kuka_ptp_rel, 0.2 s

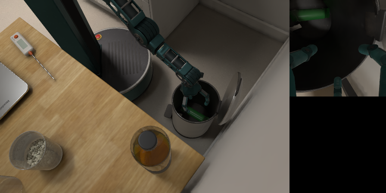R joints 48 49 26 10 -86 24, 461 -422 360, 19 -41 -89, 21 -87 44, 93, tips 0 -55 153, 48 28 153, -47 27 152. Torso joints 259. Camera 297 -823 1412, -7 41 -91, 99 -9 -12

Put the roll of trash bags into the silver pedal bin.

PTP_REL {A1 0.01, A2 0.40, A3 -0.98, A4 0.01, A5 0.57, A6 -0.11}
GRIP(92.7)
SET_torso({t1 16.0})
